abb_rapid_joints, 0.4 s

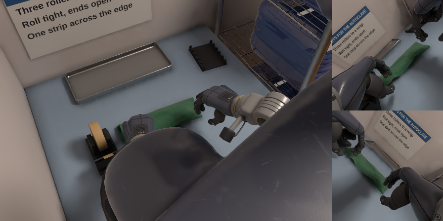R joints -27 -16 -1 117 -14 -47 16, 411 -62 916, 31 8 -95, 91 26 32, 28, tips 15 25 124, 23 67 125, 6 67 126, -10 41 66, -21 39 59. L joints -5 -18 -3 116 9 -43 -13, 425 112 906, 31 -9 -94, -90 29 -33, 25, tips 15 -27 125, 24 -67 125, 7 -67 125, -10 -40 67, -22 -39 60. Torso joints 660. Base. Camera -54 265 1643, 57 -25 -78, -44 -90 -3
T_ROB_R: MoveAbsJ [-26.7,-15.9,-0.9,117.4,-13.9,-47.3,15.9], vmax, fine, tool0;
T_ROB_R: g_MoveTo 27.6;
T_ROB_R: Set_thumb [14.9,24.6,124.4];
T_ROB_R: Set_index [23.5,67.2,125.5];
T_ROB_R: Set_middle [6.3,67.1,125.6];
T_ROB_R: Set_ring [-9.8,40.7,65.8];
T_ROB_R: Set_little [-21.1,38.7,59.3];
T_ROB_L: MoveAbsJ [-5.5,-17.5,-3.5,116.2,9.3,-43.3,-13.0], vmax, fine, tool0;
T_ROB_L: g_MoveTo 24.9;
T_ROB_L: Set_thumb [15.1,-26.8,124.6];
T_ROB_L: Set_index [23.5,-66.5,125.3];
T_ROB_L: Set_middle [6.6,-66.9,125.3];
T_ROB_L: Set_ring [-10.1,-40.5,66.6];
T_ROB_L: Set_little [-21.5,-38.8,59.6];
Set_torso [659.7];
Set_base [0.0,0.0,0.0];

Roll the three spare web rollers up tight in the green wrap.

T_ROB_R: MoveAbsJ [-26.9,-14.9,0.0,117.1,-11.5,-48.5,13.6], vmax, fine, tool0;
T_ROB_R: g_MoveTo 23.5;
T_ROB_R: Set_thumb [14.9,27.2,124.4];
T_ROB_R: Set_index [23.5,65.8,125.5];
T_ROB_R: Set_middle [6.3,66.4,125.6];
T_ROB_R: Set_ring [-9.8,39.7,65.8];
T_ROB_R: Set_little [-21.1,38.9,60.0];
T_ROB_L: MoveAbsJ [-5.7,-18.1,-3.2,115.1,10.4,-39.8,-13.8], vmax, fine, tool0;
T_ROB_L: g_MoveTo 16.1;
T_ROB_L: Set_thumb [15.1,-33.1,122.4];
T_ROB_L: Set_index [23.5,-61.5,124.3];
T_ROB_L: Set_middle [6.6,-61.6,124.1];
T_ROB_L: Set_ring [-10.1,-40.5,65.6];
T_ROB_L: Set_little [-21.4,-38.6,59.7];
Set_base [-0.2,-0.1,0.0];
